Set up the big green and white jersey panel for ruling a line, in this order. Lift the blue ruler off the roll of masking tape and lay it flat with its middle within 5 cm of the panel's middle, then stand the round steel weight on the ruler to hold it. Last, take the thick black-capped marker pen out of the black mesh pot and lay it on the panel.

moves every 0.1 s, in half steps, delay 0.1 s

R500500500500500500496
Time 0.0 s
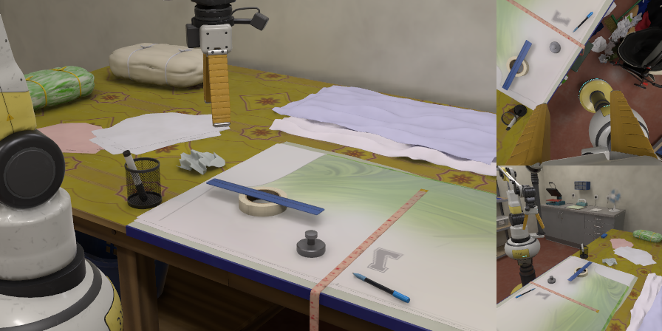C522 R487620596500600500516500401111e400527534

R500508514
R501522537500502500489
R504540565500508500500
R504554590500516500490
R504562604500522500500
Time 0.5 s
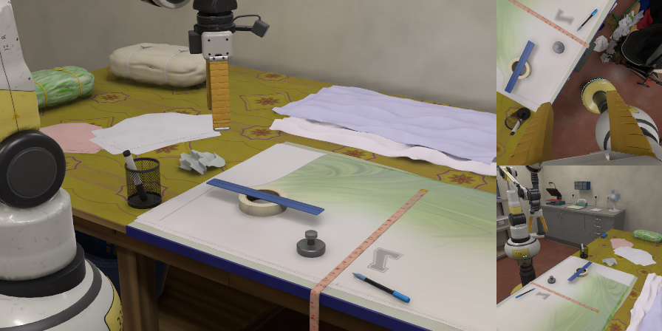C522 R487628608500600499510499401094e410526540

R503564609502526501492
R504564612503528499500
R504562607503528499492
R505564610503528499500
R505566610502528501493
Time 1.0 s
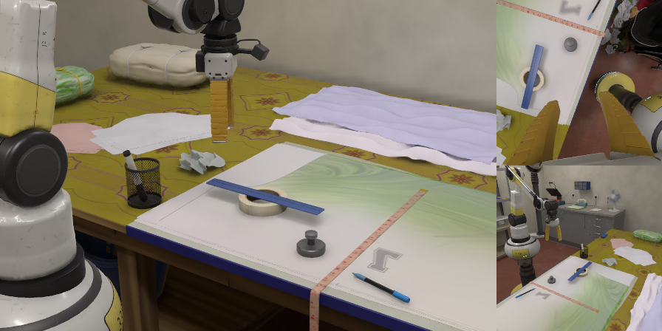C522 R488645637501600499485499401079e429530563

R504566612502528501500
R504566612503528499492
R505564610503528499500
R504564607503528499493
R504564607503528499500
